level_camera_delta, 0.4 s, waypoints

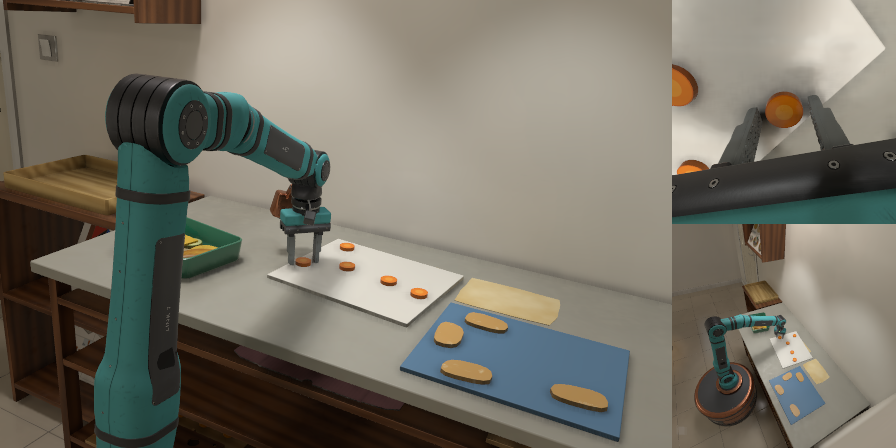R -40 575 1365, 0 100 0, -93 0 -36, 51. Camera 600, 2 33 94, 100 -7 0

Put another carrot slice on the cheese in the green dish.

R500500500500500500481
